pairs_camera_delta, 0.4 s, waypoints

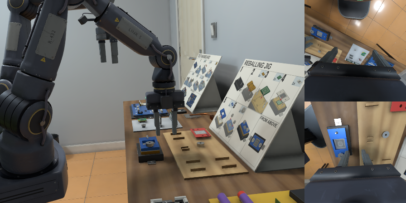R 43 89 924, 5 98 19, 99 -7 10, 39. L -161 -155 1123, 6 98 19, -48 -14 87, 110. Camera 349, -6 -98 -19

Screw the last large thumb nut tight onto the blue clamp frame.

R: position x=+64 y=-4 z=+30 rotation rx=-2.3 ry=-48.9 rz=-10.0 | L: position x=+0 y=+0 z=+0
